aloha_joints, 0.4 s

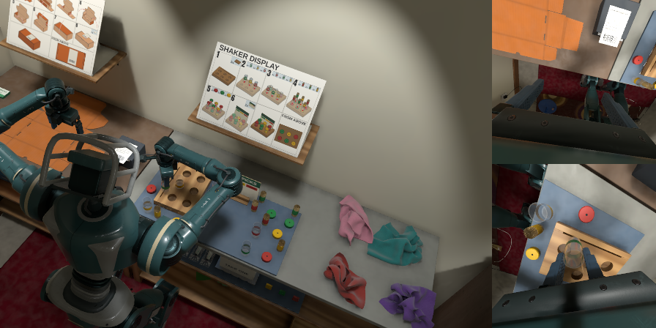R joints 97 17 -100 99 -84 81 -48, 416 -9 131, 0 1 -100, 78 63 1, 34. L joints 112 79 -81 117 -71 115 -137, 332 361 302, 0 0 -100, 0 -100 0, 110. Torso joints 331. Base. Camera -507 -572 1566, 62 16 -77, 39 -91 12
[1.954, 1.383, -1.412, 2.046, -1.238, 2.004, -2.397, 1.00, 1.699, 0.298, -1.740, 1.734, -1.473, 1.414, -0.833, 0.31, 0.331, 0.000, 0.000, 0.000]

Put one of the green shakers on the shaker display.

[1.955, 1.383, -1.412, 2.047, -1.238, 2.005, -2.397, 1.00, 1.695, 0.408, -1.757, 1.845, -1.493, 1.406, -0.830, 0.24, 0.331, 0.000, 0.000, 0.000]
